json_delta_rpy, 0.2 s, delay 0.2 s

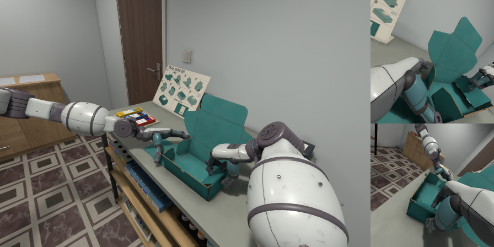R 747 -147 59, -1 10 -100, -6 99 10, 20, tips 22 31 153, 22 89 155, 9 54 88. L 740 77 34, 5 -90 -44, -100 -3 -5, 119, tips 22 38 137, 30 -153 137, 6 -153 138. Base. Camera 346 -378 509, 61 63 -48, 74 -67 5

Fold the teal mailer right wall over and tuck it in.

{"right": {"position": {"x": 0.1, "y": -0.8, "z": -0.3}, "rotation": {"roll": 4.5, "pitch": 0.2, "yaw": -0.4}, "grip": 0.02, "thumb": {"thumb_x": -0.2, "thumb_y": 1.1, "thumb_z": -0.1}, "index": {"index_x": 0.5, "index_y": -1.7, "index_z": -0.6}, "middle": {"middle_x": 0.0, "middle_y": -0.4, "middle_z": -1.5}}}
